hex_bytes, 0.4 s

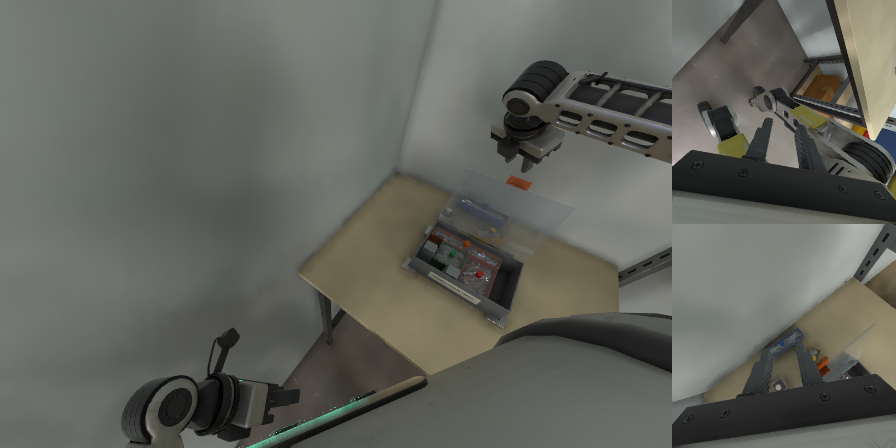R 423 307 443, 53 81 25, 42 0 -91, 32. L -95 524 22, 56 82 9, 83 -55 -12, 32. Base. Head -18 50. Camera 1340, 0 77 64, 100 0 0

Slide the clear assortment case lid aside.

7A67DF9777A0784874B5B800800800800800800B53800800800800800
